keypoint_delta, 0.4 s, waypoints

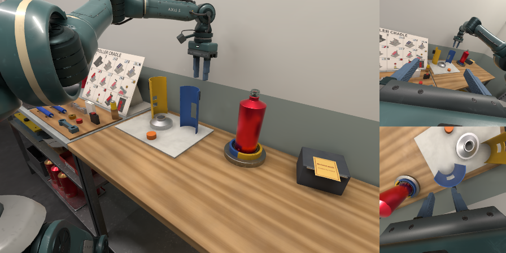R 46 214 799, -1 100 -2, -63 1 78, 41. L -659 135 699, 92 7 38, 39 -9 -92, 110. Base. Camera 461, 1 48 88, 100 -2 0

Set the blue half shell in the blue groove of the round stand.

R490514540511500511496499497 L500500500 B500500500
